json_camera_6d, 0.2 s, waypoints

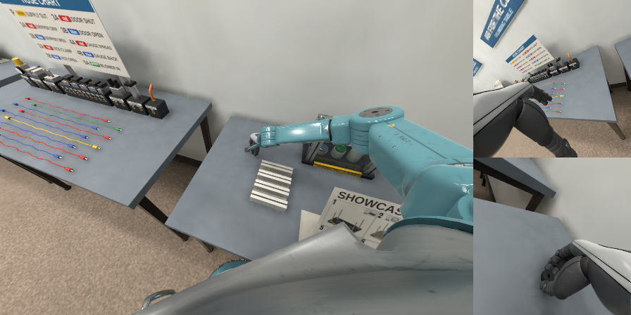R 88 -32 777, 0 62 79, -18 -77 61, 20, tips 15 29 124, 24 64 125, 6 64 125. L -479 -2 227, 0 62 79, 34 74 -58, 96, tips 15 12 123, 21 -106 124, 4 -106 125. Base. Head -20 52. Camera 1390, 0 -62 -79
{"right": {"position": [0.088, -0.032, 0.777], "rotation": [-0.984, 0.138, -0.110, -0.177, -0.775, 0.607], "gripper": 0.020, "thumb": [0.015, 0.029, 0.124], "index": [0.024, 0.064, 0.125], "middle": [0.006, 0.064, 0.125]}, "left": {"position": [-0.479, -0.002, 0.227], "rotation": [0.941, -0.269, 0.208, 0.339, 0.739, -0.581], "gripper": 0.096, "thumb": [0.015, 0.012, 0.123], "index": [0.021, -0.106, 0.124], "middle": [0.004, -0.106, 0.125]}, "base": [0.000, 0.000, 0.000], "head": [-0.347, 0.906]}

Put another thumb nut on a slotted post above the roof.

{"right": {"position": [0.088, -0.032, 0.777], "rotation": [-0.984, 0.138, -0.110, -0.177, -0.775, 0.607], "gripper": 0.005, "thumb": [0.016, 0.047, 0.119], "index": [0.023, 0.055, 0.122], "middle": [0.006, 0.055, 0.122]}, "left": {"position": [-0.479, -0.002, 0.227], "rotation": [0.941, -0.269, 0.208, 0.339, 0.739, -0.581], "gripper": 0.096, "thumb": [0.015, 0.012, 0.123], "index": [0.021, -0.106, 0.124], "middle": [0.004, -0.106, 0.125]}, "base": [0.000, 0.000, 0.000], "head": [-0.346, 0.906]}
